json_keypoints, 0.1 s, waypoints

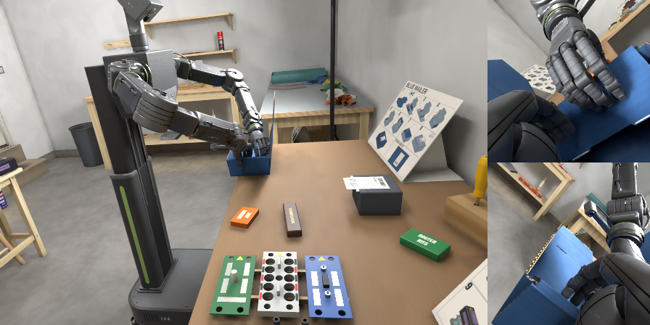R 414 -101 915, 1 23 -97, 3 97 23, 34, tips 13 17 104, 18 64 105, 4 64 105, -11 63 103, -23 63 92. L 475 -41 909, 13 -43 -89, -25 86 -45, 43, tips 13 -12 105, 17 -67 105, 3 -67 105, -10 -68 102, -23 -69 92. Base. Camera 619 -1187 1360, -16 91 -38, 99 14 -10
{"right": {"points": [412.8, -127.9, 1031.8, 412.9, -127.0, 908.8, 414.7, -74.4, 921.0], "thumb": [12.8, 17.4, 104.3], "index": [17.6, 63.7, 105.1], "middle": [3.6, 64.4, 105.1], "ring": [-10.6, 62.7, 102.6], "little": [-22.7, 63.0, 91.7]}, "left": {"points": [459.7, 11.0, 1015.8, 467.0, -14.2, 894.5, 482.5, -68.1, 923.0], "thumb": [12.7, -11.6, 104.6], "index": [17.3, -67.1, 105.2], "middle": [3.3, -67.2, 105.0], "ring": [-10.3, -68.1, 102.1], "little": [-23.0, -69.4, 91.6]}, "base": [0.0, 0.0, 0.000]}

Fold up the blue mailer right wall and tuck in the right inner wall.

{"right": {"points": [412.2, -128.6, 1032.3, 412.3, -126.6, 909.6, 414.2, -76.5, 921.2], "thumb": [12.8, 18.3, 104.2], "index": [17.7, 62.1, 105.1], "middle": [3.6, 62.6, 105.0], "ring": [-10.5, 61.5, 102.4], "little": [-22.7, 59.3, 91.8]}, "left": {"points": [459.6, 11.5, 1016.3, 466.9, -13.7, 895.0, 482.5, -67.7, 923.6], "thumb": [12.8, -11.9, 104.8], "index": [17.5, -67.1, 105.3], "middle": [3.3, -68.1, 105.3], "ring": [-10.4, -67.9, 102.1], "little": [-23.0, -69.2, 92.1]}, "base": [-0.1, 0.7, 0.000]}
